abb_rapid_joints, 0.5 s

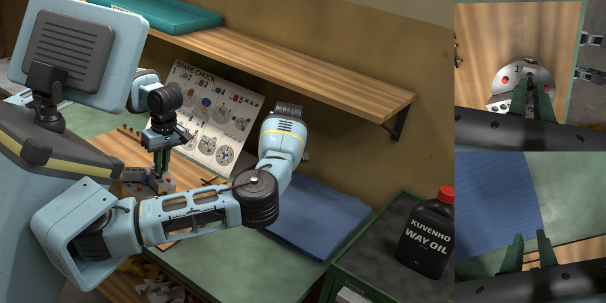R joints 139 43 -96 73 -80 100 -59, 600 -337 161, 0 -1 -100, -100 3 0, 22. L joints 136 2 -84 91 106 -96 -12, 421 -71 156, 0 0 -100, -98 21 0, 12. Torso joints 352. Base. Camera -377 -901 893, 69 52 -50, 65 -75 11
T_ROB_R: MoveAbsJ [138.7,43.4,-95.7,72.8,-79.8,100.3,-58.6], vmax, fine, tool0;
T_ROB_R: g_MoveTo 21.5;
T_ROB_L: MoveAbsJ [136.2,1.9,-84.2,90.6,105.7,-96.1,-11.7], vmax, fine, tool0;
T_ROB_L: g_MoveTo 12.1;
Set_torso [352.3];
Set_base [0.0,0.0,0.0];

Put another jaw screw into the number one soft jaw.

T_ROB_L: MoveAbsJ [135.2,2.0,-84.9,91.5,104.6,-95.2,-11.3], vmax, fine, tool0;
T_ROB_L: g_MoveTo 0.0;
Set_base [-0.1,0.2,0.0];
